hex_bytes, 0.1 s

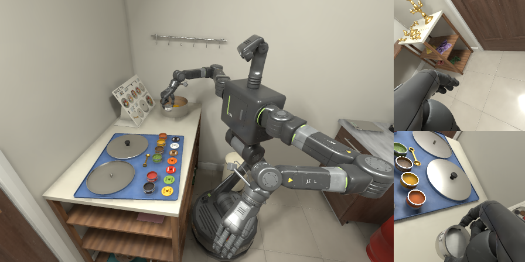R -175 572 1173, 0 100 -1, -78 -1 -62, 31, tips 15 15 124, 15 77 125, 6 45 63, -10 42 56, -22 42 51. L 127 579 309, 0 100 0, 72 0 70, 96, tips 15 12 123, 21 -106 124, 4 -106 125, -13 -107 122, -28 -104 102. Base. Camera 747, 3 55 84, 100 -5 0

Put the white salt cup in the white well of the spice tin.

71A7377FF800800800D56800800800800800800800800800800800800800800800800800800800800800000800800800800800800800800800800800800800800800800800800
